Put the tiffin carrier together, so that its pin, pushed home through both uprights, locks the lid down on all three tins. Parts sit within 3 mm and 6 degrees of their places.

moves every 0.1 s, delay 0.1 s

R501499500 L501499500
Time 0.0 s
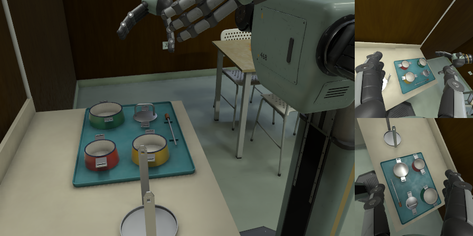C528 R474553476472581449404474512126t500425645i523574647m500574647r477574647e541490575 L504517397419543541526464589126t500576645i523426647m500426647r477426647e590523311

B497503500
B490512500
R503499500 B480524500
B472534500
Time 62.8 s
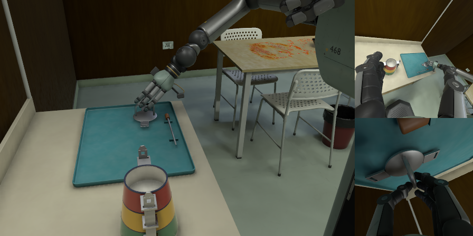C528 R465623513431566470508465407006t500489645i523507647m500513647r477507647e570536568 L540505374419543541526464589126t500576645i523426647m500426647r477426647e626512287

Rt500502499i500498499m500497499r500498499
Rt500506497i500496498m500494498r500496498
Rt500509495i500495497m500492497r500495498
Rt500507496i500497498m500494498r500497498
Rt500507497i500497499m500493498r500497499
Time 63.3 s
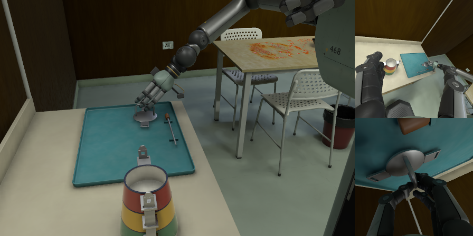C528 R465623513431566470508465407004t500492644i523502645m500514647r477502645e570536568 L540505374419543541526464589126t500576645i523426647m500426647r477426647e626512287

Rm500492498
hold
Rm500491497
R501497499t500507497i500499500r500499500
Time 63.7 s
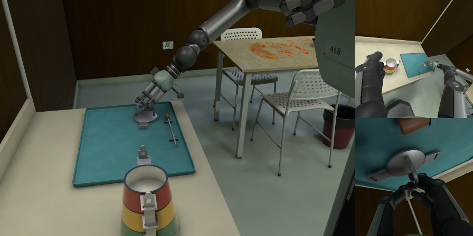C528 R465623513431566470508465407003t500493644i523500644m500514647r477500644e570536568 L540505374419543541526464589126t500576645i523426647m500426647r477426647e626512287

R501495499m500491497
R501489499
R501480500t500508496i500498499m500490496
R501472497t500509496m500489496r500499499
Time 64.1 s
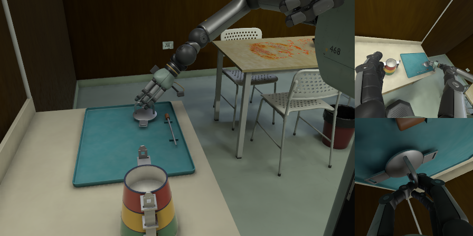C528 R465621513431566470508465407003t500493644i523499645m500514647r477499644e571536568 L540505374419543541526464589126t500576645i523426647m500426647r477426647e626512287

R503466491r500498499
R504465482500499500500
R505467473r500499500
R505471464501499500500
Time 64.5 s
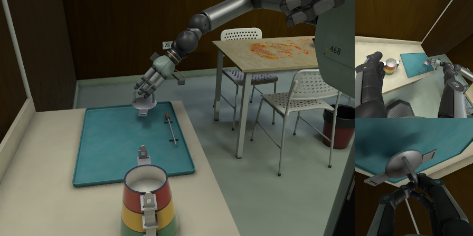C528 R466607507432566469508464407002t500493644i523498644m500514647r477497644e575536569 L541505374419543541526464589126t500576645i523426647m500426647r477426647e626512287

R506473457501498500500
R507476453500498500500
R507478452500498501500
R508478451500498501500
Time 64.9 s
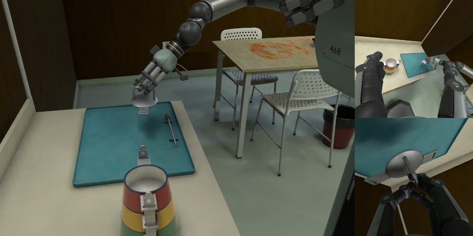C528 R468596488433566467510465407002t500493644i523498644m500514647r477497644e567533567 L540505374419543541526464589126t500576645i523426647m500426647r477426647e626512287

R508479452500498500500
R507480451500498500500
R507481451
R507482451500498500500m500488496
